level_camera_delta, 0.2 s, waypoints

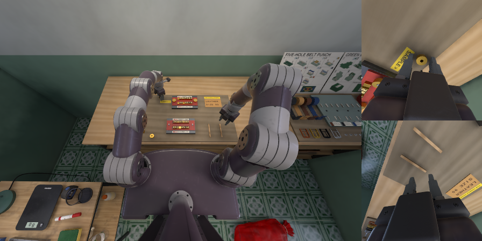R 281 694 364, 0 100 0, -71 0 71, 35. L -161 762 618, -5 99 9, -52 -10 85, 44. Base. Head 0 62. Camera 793, 0 88 47, 100 0 0

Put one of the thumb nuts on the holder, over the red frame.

R500500500 L500501500500500500500 B500500500 E500499
